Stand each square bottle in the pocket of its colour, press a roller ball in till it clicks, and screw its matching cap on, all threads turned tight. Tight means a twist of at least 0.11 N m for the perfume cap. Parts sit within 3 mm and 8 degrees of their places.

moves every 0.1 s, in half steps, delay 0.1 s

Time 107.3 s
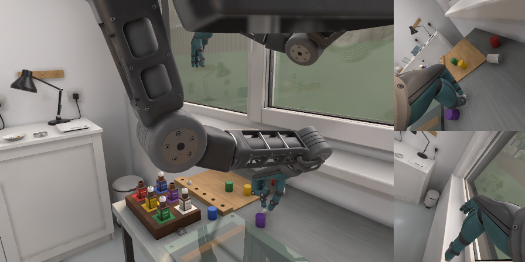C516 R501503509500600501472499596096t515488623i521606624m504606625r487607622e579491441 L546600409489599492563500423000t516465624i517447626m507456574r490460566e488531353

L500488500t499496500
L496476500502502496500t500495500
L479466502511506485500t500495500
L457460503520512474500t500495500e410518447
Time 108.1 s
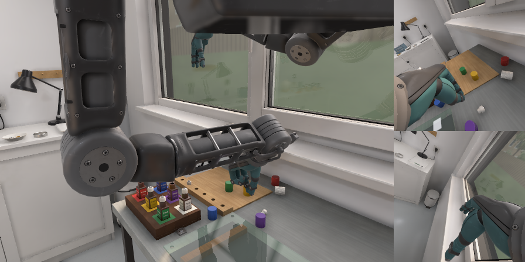C516 R501503509500600501472499596096t515488623i521606624m504606625r487607622e580491441 L529587412523597512551499414000t515460625i517449625m507456572r490460564e452532337

L378468514524518456500m500500497r500500497
L378472514522516455500m500500497r500499498e341406463
L375476517519516456500e361396474
L374480519519516458500r500499499e388398471
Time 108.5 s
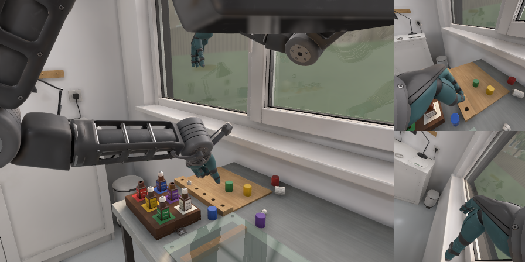C516 R500503509500600501472499596096t515488623i521606624m504606625r487607622e580491441 L505580416553582522540498408000t515460624i517449625m507456569r490459561e419514330

L374484519517516455500e422414464
L381484518517516455500t500496499e459442454
L401488516512516462500i500504499
L423498510507514470500t500496498
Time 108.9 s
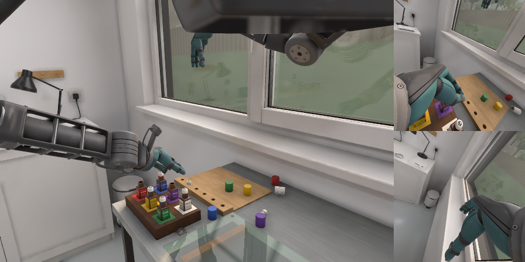C516 R500503509500600501472499596096t515488623i521606624m504606625r487607622e580491441 L481576420576561522529499404000t515460625i517449625m507456569r490459561e409502321

L435502509506510472500i501504499
L423502510507510468500
L403502516509514460500i501503499
L394504521510516452500
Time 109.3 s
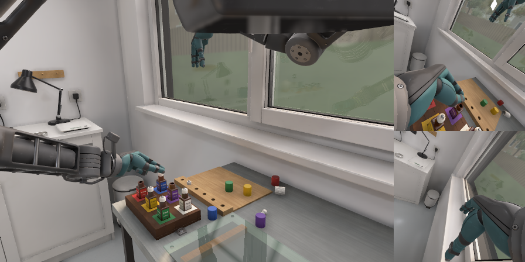C516 R501503508500600500472499596096t515488623i521606624m504606625r487607622e579491441 L465577422590541517520496402000t515461624i517450625m507456568r490459561e420511315

L402510520510516452500e540554572
L422518514506512461500e534546583
L448526508503508477500
L470528504i500501499
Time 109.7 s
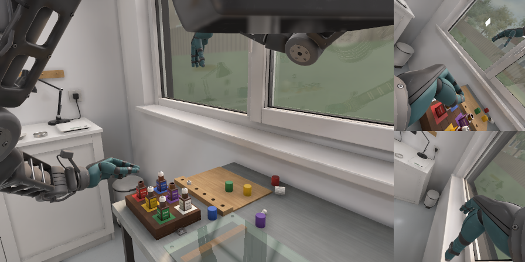C516 R501503509500600501472499596096t515488623i521606624m504606625r487607622e579491441 L449579426598514510511497401000t515462624i518451625m507456568r490459561e426520329

L487524501
L498518499t500496499
hold
L500504500i501500500r500500501
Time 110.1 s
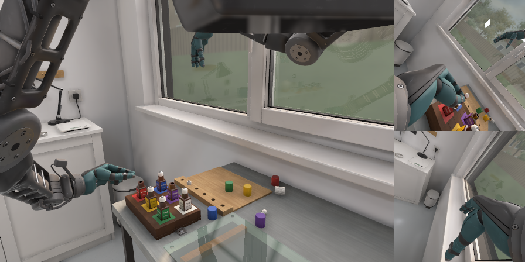C516 R501503509500600501472499596096t515488623i521606624m504606625r487607622e579491441 L448583426599513510510497401000t514462624i517452625m507456568r490459561e428521333

L498500499500500500500i500499500m500500501
L500500500i500499500
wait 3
Lt500496498i500498500
hold
hold
Li500499500
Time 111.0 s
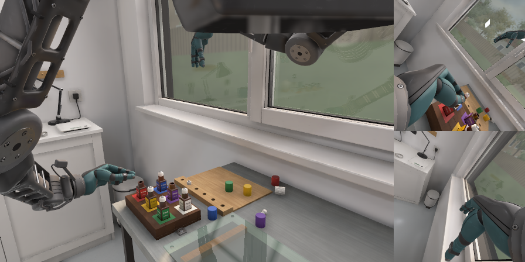C516 R501503509500600501472499596096t515488623i521606624m504606625r487607622e579491441 L448583426599513510510497401000t514463624i518451625m507456569r490459562e428521333

L502494501497502501500t500497499i500497500
L507484499493504506500t500505500i499489502m500500502r500501502
L519476497485508515500t500513500i498480502m500500504r500501504
L535474496474516525500t500515500i498478501m500500505r500501504
L555474498465526535500t500511500i498485499
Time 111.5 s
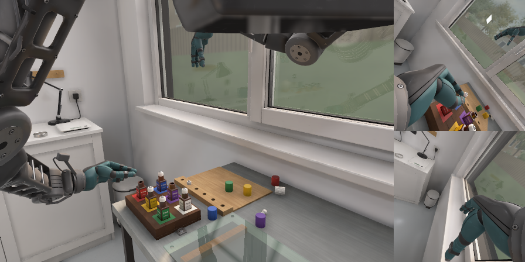C516 R501503509500600501472499596096t515488623i521606624m504606625r487607622e579491441 L450580425598521504507490401007t514470624i517440627m507457572r490460564e421516328

L575478498456538540500t500504500
L589484496453546543500i499499499
L596492494454548545500
L606500492460548546500t501499500
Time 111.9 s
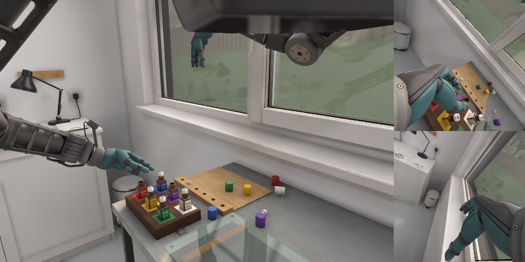C516 R500503509500600501472499596096t515488623i521606624m504606625r487607622e579491441 L466577423584544468487460409019t514477624i515430626m507456575r490460566e410505339

L615506492467546545500
L624510487477540542500t501499500
L627512484489530541500
L630516478501516538500e545526561
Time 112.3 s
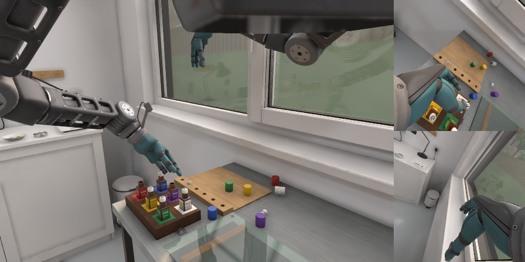C516 R501503509500600501472499596096t515488623i521606624m504606625r487607622e579491441 L489578419554556437477438425018t515476624i515430625m507456575r490460566e416508357

L629518476515502535500t500499500
L624522471527488534500
L616524470534476532500e556544503
L607524471538468534500e570550496
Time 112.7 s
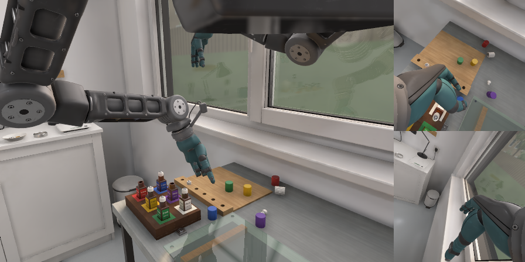C516 R500503509500600501472499596096t515488623i521606624m504606625r487607622e579491441 L514583413538574445493443418017t515475624i515430625m507456575r490460566e426515362

L596524475540460539500e592560490
L588524478540454544500e619564489
L585528481536448548500e647560495
L577530484530448550500e662546499
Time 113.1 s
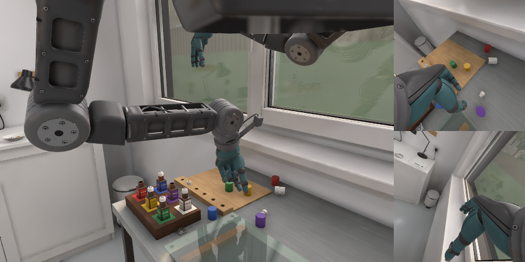C516 R501503509500600500472500596096t515488623i521606624m504606625r487607622e579491441 L533588409525594477530470410017t515475624i515430625m507456575r490460566e449527360

L565530487525454544500e653530500
L549530489520464533500e623514497
L526528492513476521500
L512522497507488510500
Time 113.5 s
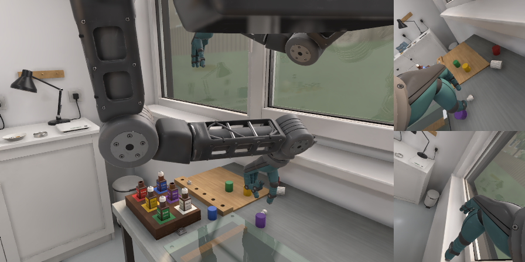C516 R501503509500600500472500596096t515488623i521606624m504606625r487607622e579491441 L545594407503600498561497421017t515475624i515430625m507456575r490460566e474531359

L502514501503496503500
hold
hold
hold
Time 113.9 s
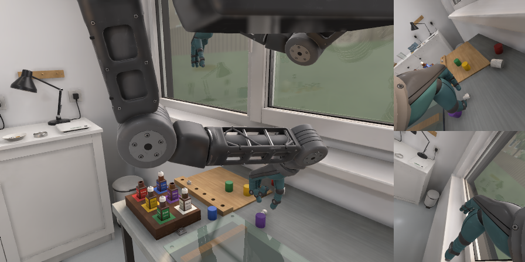C516 R501503509500600501472499596096t515488623i521606624m504606625r487607622e579491441 L546597407500600500563500423017t515475624i515430625m507456575r490460566e476531359

hold
L500506504
L500516509
L501528512500502500500
L500536511
L499532506
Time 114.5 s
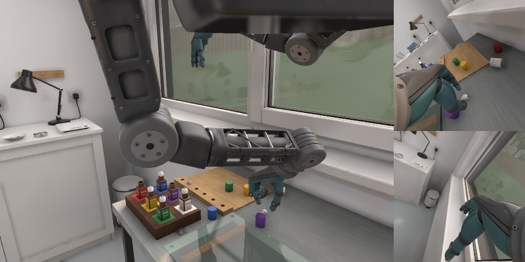C516 R501503509500600501472499596096t515488623i521606624m504606625r487607622e579491441 L546601409500600500563500422017t515475624i515430625m507456575r490460566e478531359

L499522502
L500510500
hold
L500500500
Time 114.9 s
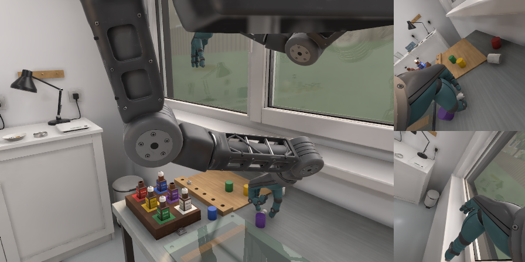C516 R501503509500600501472499596096t515488623i521606624m504606625r487607622e579491441 L546605409500600500563500422017t515475624i515430625m507456575r490460566e479531359

hold
hold
Lt500497500i500503500
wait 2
Lt500497500i500503500
Li500503500
hold
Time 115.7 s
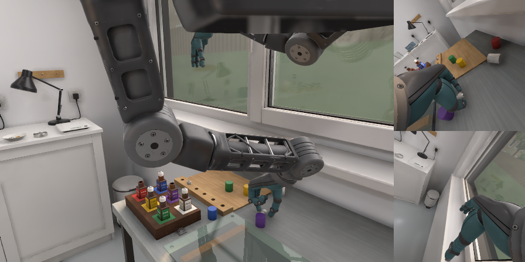C516 R501503509500600501472499596096t515488623i521606624m504606625r487607622e579491441 L546605409500600500563500422011t515471624i515434625m507456575r490460566e479531359

Lt499498500i500503500
Lt499497500i500503500
Li500503500
L500498500t500497500i500503500
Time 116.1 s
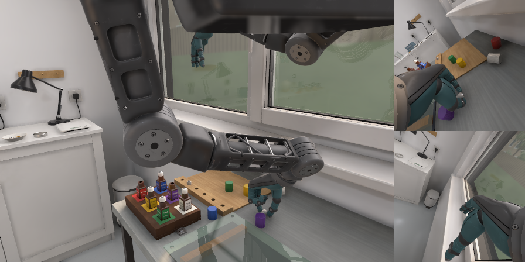C516 R501503509500600501472499596096t515488623i521606624m504606625r487607622e579491441 L546605409500600500563500422007t515469624i515437625m507456575r490460566e479531359

L500486500i500503500
L496472500499502497500t500497500i500504500
L481452505496506485500t500501500i500501500e441500505
L459440508490510474500t501497499i501504498m500500499r500500499e401498502
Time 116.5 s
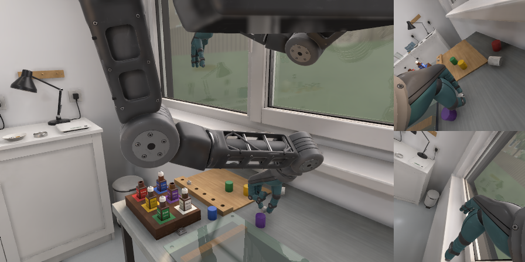C516 R501503509500600501472499596096t515488623i521606624m504606625r487607622e579491441 L545599409504600499561496421004t515467624i515440626m507456575r490460566e473531359

L430434515478514460500t501492498i501508497m500500497r500500497e367488494
L410438521466516452500t502489497i502510497e351476487
L390444526461514450500t501489497m500500497r500500497e351462485
L382450529459512454500i502510497m500500497r500500497e367452485
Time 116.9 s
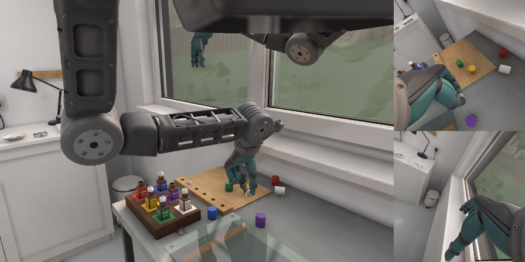C516 R500503509500600501472499596096t515488623i521606624m504606625r487607622e580491441 L529587412533592477547463420002t515466624i516441625m507456572r490460563e445527358

L374458528467510457500i501511497m500500497e378444479
L370464528476504459500m500500497r500500497
L365472524491496461500m500500497r500499497
L367478520506490461500
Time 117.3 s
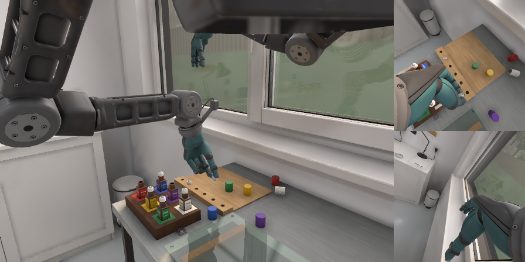C516 R501503509500600501472499596096t515488623i521606624m504606625r487607622e580491441 L506579417553575461531440427002t515466624i516441626m507456568r490460560e426518354

L369486515525486458500t501489497m500500497r500499498
L377490511538482458500
L403494508538484462500m500500497r500499498
L430498506536488468500
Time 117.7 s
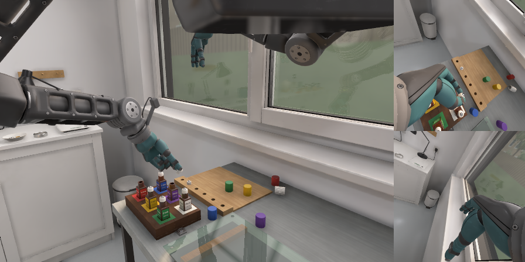C516 R500503508500600501472499596096t515488623i521606624m504606625r487607622e580491441 L479575422578560482521448417002t515466624i516441626m507456565r490458557e407501334

L447502507533490471500e497486453
L449504506532490472500i502510496m500499498r500499499e522516446
L455506504532492472500e548548440
L459508504533494471500e573572443
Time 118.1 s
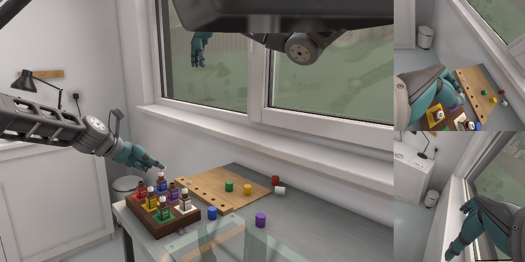C516 R500503509500600501472499596096t515488623i521606624m504606625r487607622e580491441 L468575424589546500518464409003t515466624i516441625m507455563r490457555e410504324

L461508505532496468500e586578459
L459508504533498469500e585570485
L454512506537500466500
L451518507538502462500
